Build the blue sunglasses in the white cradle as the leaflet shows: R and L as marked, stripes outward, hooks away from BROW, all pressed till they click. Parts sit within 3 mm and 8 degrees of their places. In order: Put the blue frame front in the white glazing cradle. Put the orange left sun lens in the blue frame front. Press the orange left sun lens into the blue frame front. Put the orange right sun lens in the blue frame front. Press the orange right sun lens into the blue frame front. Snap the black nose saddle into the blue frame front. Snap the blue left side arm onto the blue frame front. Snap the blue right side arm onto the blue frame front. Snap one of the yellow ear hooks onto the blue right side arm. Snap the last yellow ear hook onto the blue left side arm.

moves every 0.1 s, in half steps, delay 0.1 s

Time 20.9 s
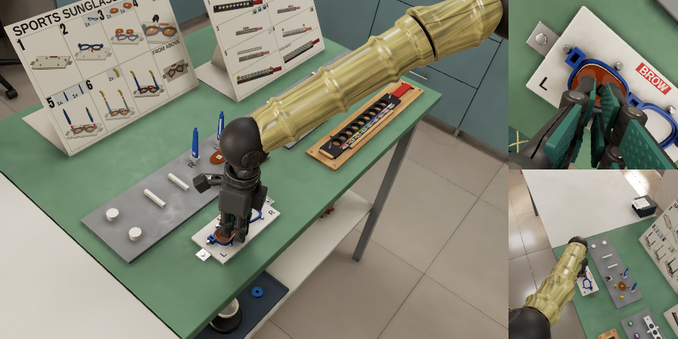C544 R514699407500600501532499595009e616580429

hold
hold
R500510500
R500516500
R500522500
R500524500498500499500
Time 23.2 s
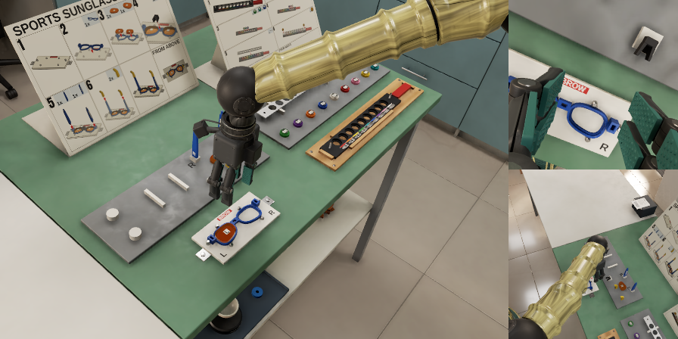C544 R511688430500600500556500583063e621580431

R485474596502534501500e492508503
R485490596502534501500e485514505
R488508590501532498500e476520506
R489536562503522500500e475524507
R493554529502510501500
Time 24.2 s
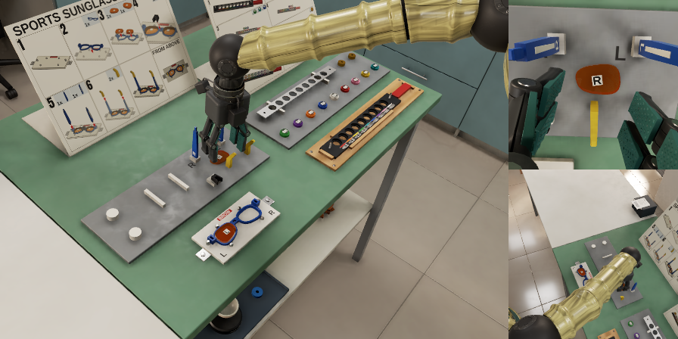C544 R507692460500600500582500557063e615588434

hold
R500528500500502500500
R500552500
R500546500e491520508
R500522500e498512506
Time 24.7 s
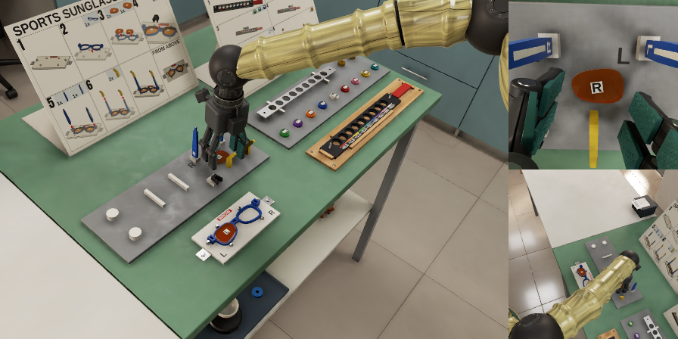C544 R507700461500600500583500556063e613590434

Re499504502
hold
hold
hold
R500500500500500500460
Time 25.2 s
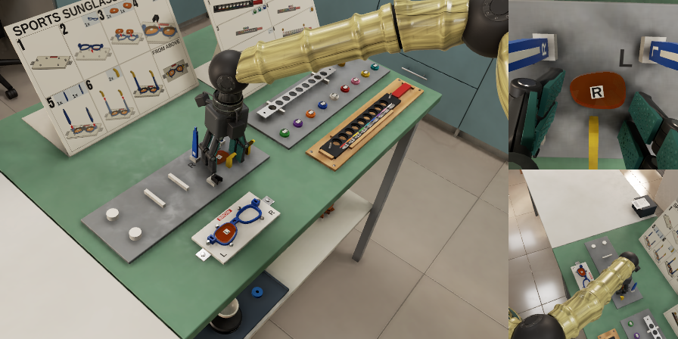C544 R507701461500600500583500556063e613592435

R500500497500500500460
R500498497500500500460
R500498500500500500490
R500496500500500500490
R500486497500500500490
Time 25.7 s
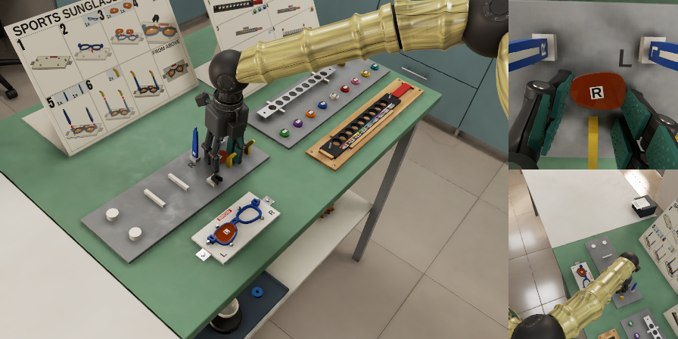C544 R507701461500600500583500556048e613592435

R500468497
R501438496e514478493
R504416490501502498500e522468490
R513418469501504498500
R523436443500506500500
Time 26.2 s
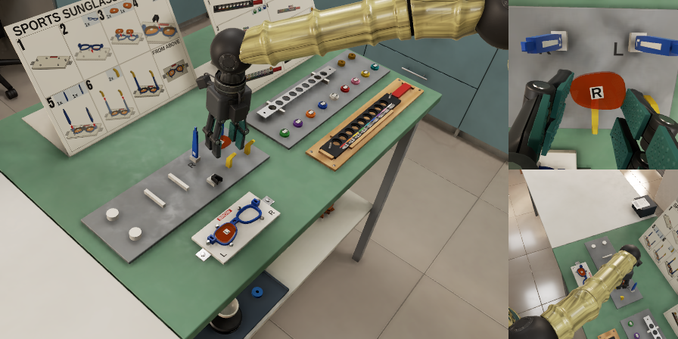C544 R507686459500600501583500555048e616587433

R530472423500508500500
R535506411498510499500e527470487
R535528408498510499500e520478489
R536536410498510499500e515480489
R536536410498510499500e509480487
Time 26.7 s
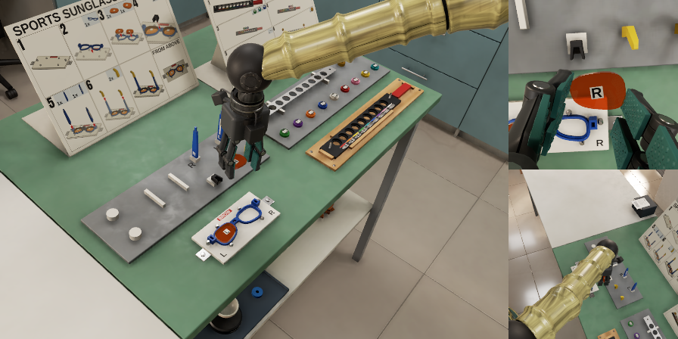C544 R516685437500600501588500548048e625576429

R534536413498508499500e503478484
R526540430497506500500e494488489
R518542452497506500500e490498496
R510534477e489504501
R504518493e493504502
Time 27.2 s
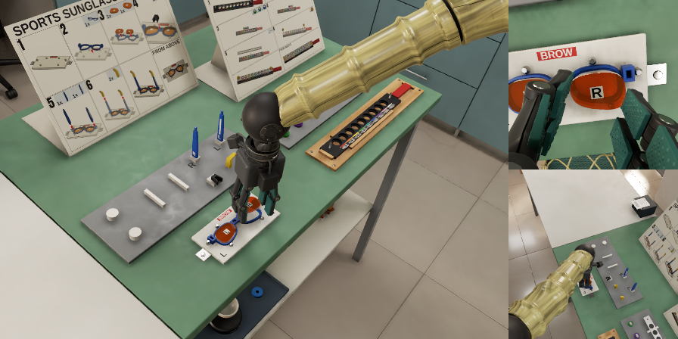C544 R524696418500600500591500542048e624572425

R498504499e499504502
Re500502500
hold
hold
R500504500
R500508500500498500500
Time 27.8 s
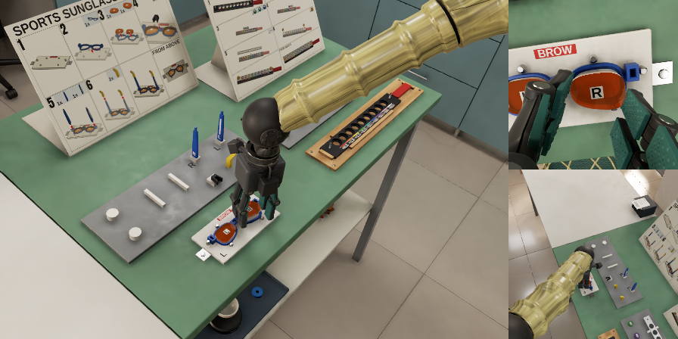C544 R524697418500600500591500542048e623572425

R500510500
R500508500
R501508498
R500508497
hold
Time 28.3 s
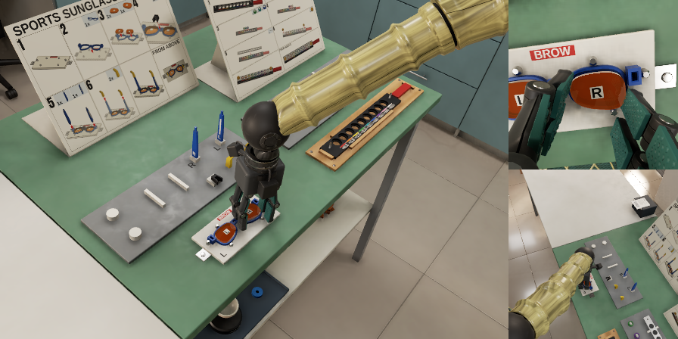C544 R524700418500600500591500542048e622573426

hold
R500500500500500500510
R500500500500500500509
hold
hold
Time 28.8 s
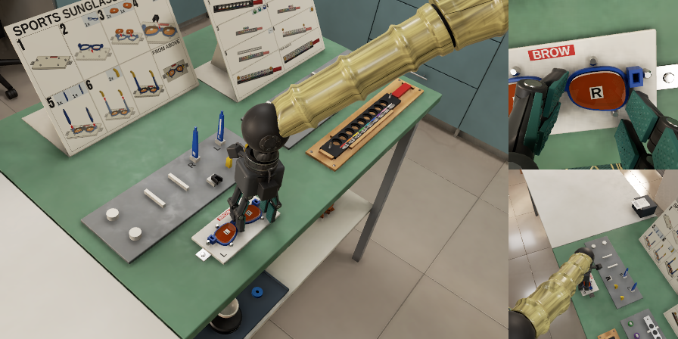C544 R524700418500600500591500542058e622573426

hold
R500492500
R500484500
hold
R500496497
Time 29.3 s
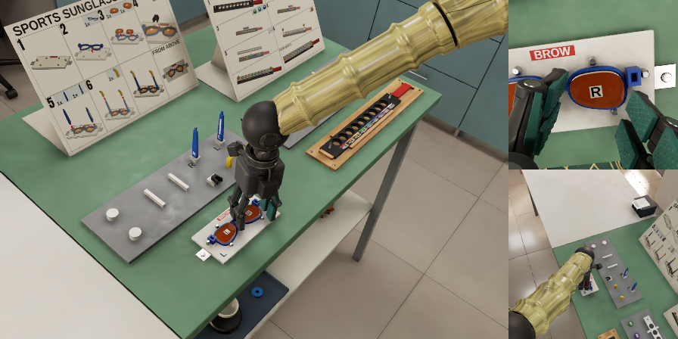C544 R524699419500600500591500542058e623573425

hold
hold
R500498500502500501460
R500498500502500501460e502504504
R500500500500500500460
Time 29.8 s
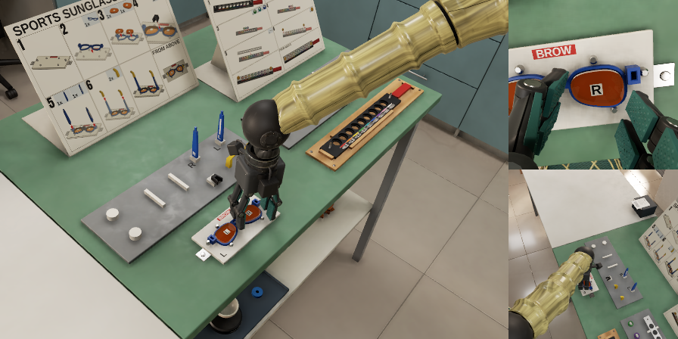C544 R524698418500600500591500542056e623572425

R500500500500500500470
hold
hold
hold
R501502498
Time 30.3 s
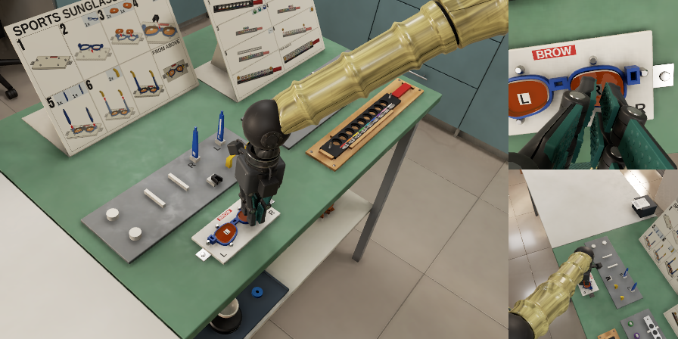C544 R524698418500600500591500542008e623573426

R501504496
R501506496
R501508498
hold
hold
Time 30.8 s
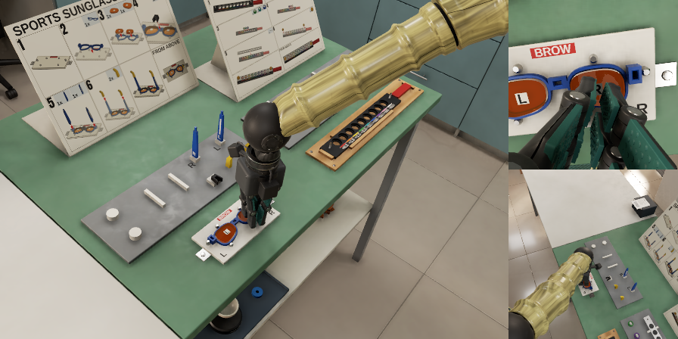C544 R524699418500600500591500542008e623573426

R498510499
R498516499
R500520500
R500524500
R500524500
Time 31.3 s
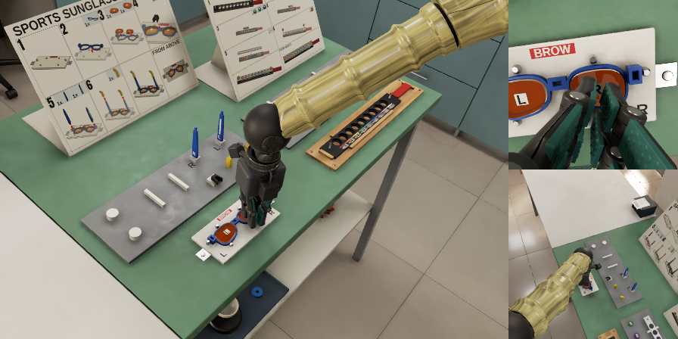C544 R524700418499600501591500542008e622573425

R500522500
R500514500
R500504500
R500502500
hold
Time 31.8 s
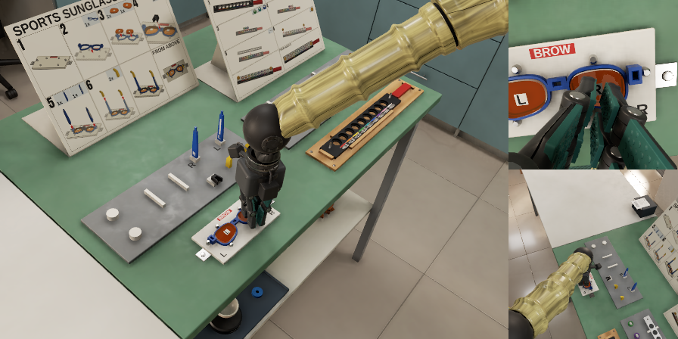C544 R524700418500600501591500542008e622572425

hold
R500492497500500500532e507502504
R500480500500502500500
R494468510500512500500
R486464519500522500500
R480472525500530500500
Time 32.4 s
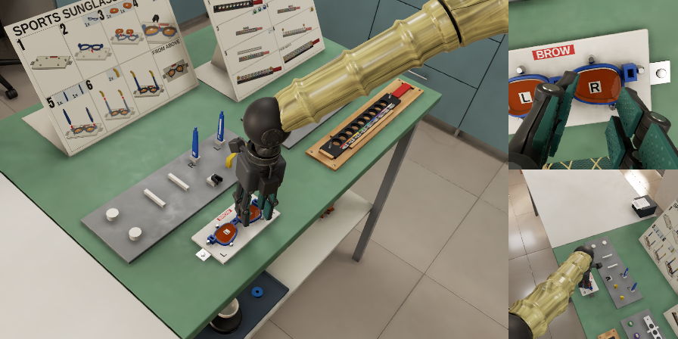C544 R524696419500600501592500538040e624571425

R481484528500534500500e488494492
R481488531500536500500
R481488531500536500500
R481486531500536500500
R479486530500536500500e484496491
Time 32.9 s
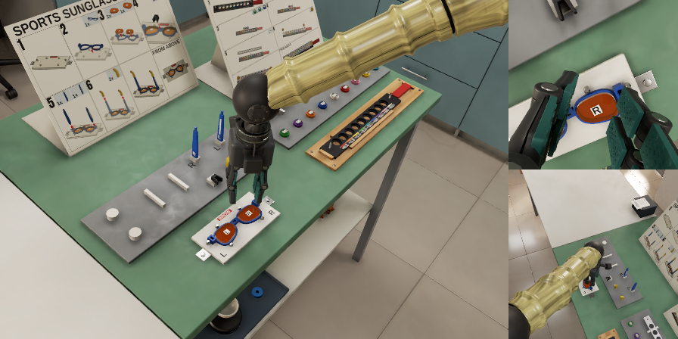C544 R518690427500600500600500507040e620569422

R481488531500536500500e484498491
R481488531500536500500e482496490
R479486530502536501500e481494489
R481486528502536501500e481494489
R481488528500536500500
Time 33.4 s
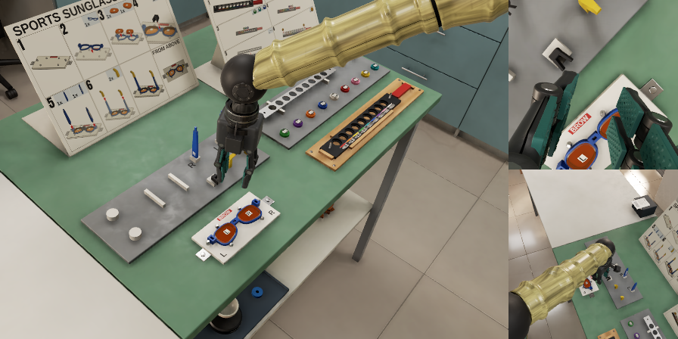C544 R513687436500600500596500472040e615568419

R481488531500536500500
R481488531500536500500
R481494528502534501500
R486520522502526501500e476512500
R491542516500516500500e476522509
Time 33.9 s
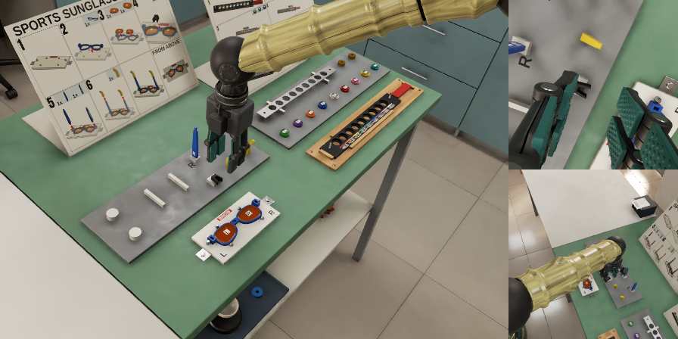C544 R507684445500600500581500441040e609567416

R496538507500508500500e482516505
R497518500e492506503
R501504496
hold
hold
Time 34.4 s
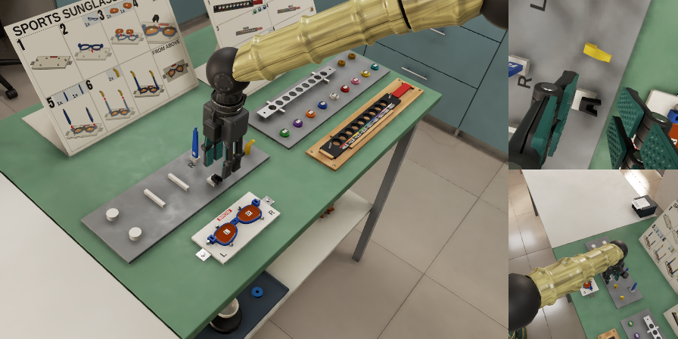C544 R506691447500600500576500435040e605570417

hold
R498520499
R497538500
R499534502
R500518500
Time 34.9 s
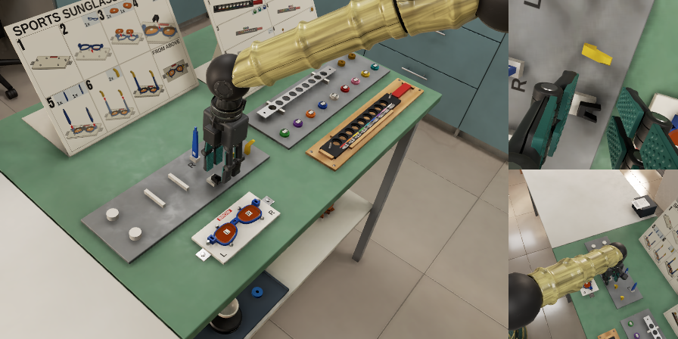C544 R506696447500600500576500435040e603572418

hold
hold
hold
hold
R500500500500500500460
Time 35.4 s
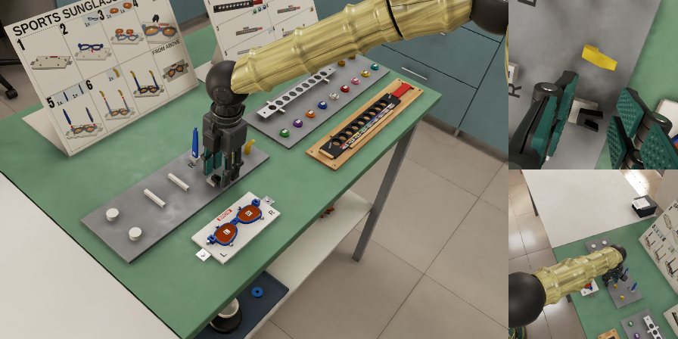C544 R506698447500600500576500435040e602573418

hold
hold
hold
R500498500
R500482500
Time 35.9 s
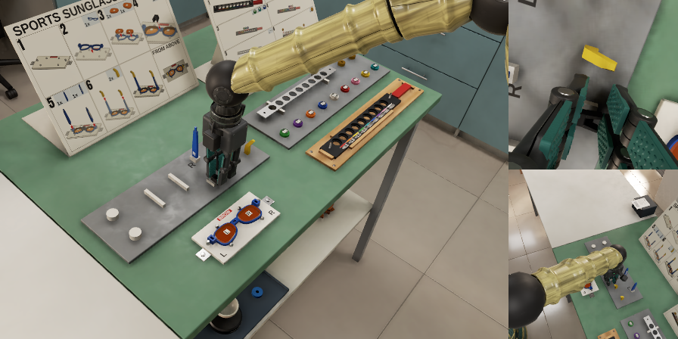C544 R506698447500600500576500435021e602573418

R502466494e515488498
R512462471
R523470446
R529482427
R533492420e522464474
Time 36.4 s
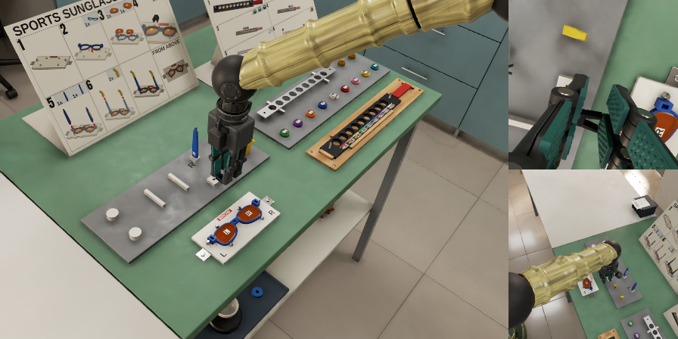C544 R509691439500600501576501435021e606567415

R536496420
R534500424
R527512439
R516524458
R506524481e493506505
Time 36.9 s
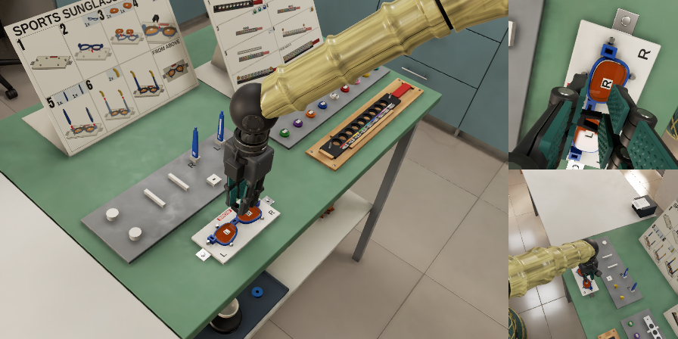C544 R518692419500600501576501435021e610557407

R502516494e498510509
R501506498e499506504
Re499502502
hold
hold
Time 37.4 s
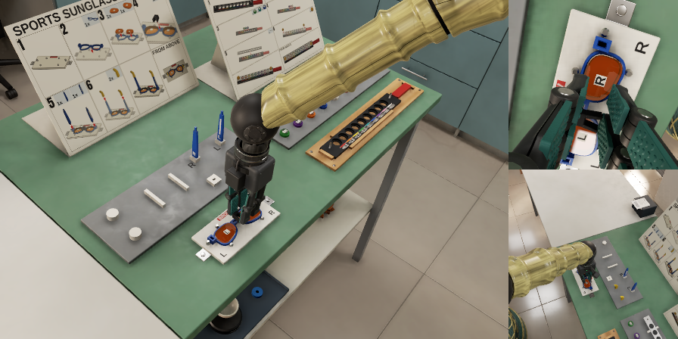C544 R518695418500600500576500435021e609558407

R500504500500502500500
R500508500500504500500
R498510499
R498508499
R500510500
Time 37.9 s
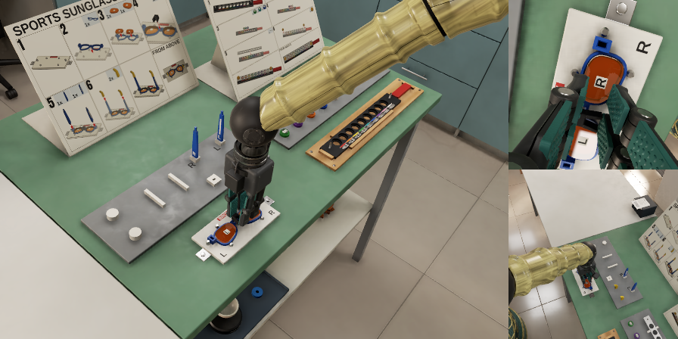C544 R518697418500600500575500434021e608559407

R500512500
R500508500
hold
hold
R500510500
R500514500
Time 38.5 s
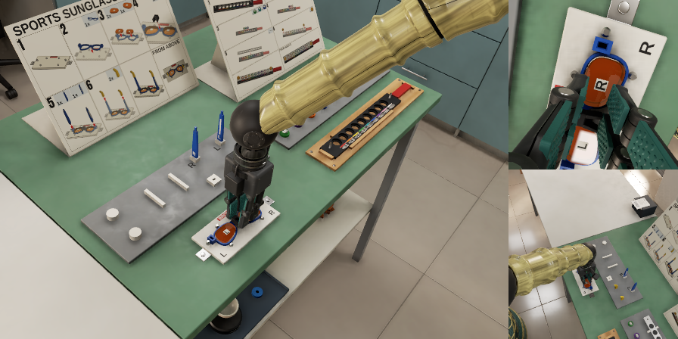C544 R518698418500600500575500434021e607559407

R500518500
R500522500
hold
R499518502
R499508502
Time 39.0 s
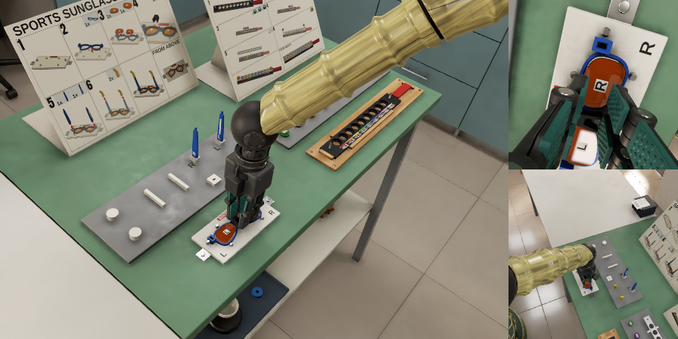C544 R518699418499600500575501434021e607560408

R499498502
R500496500
hold
R500496500
hold
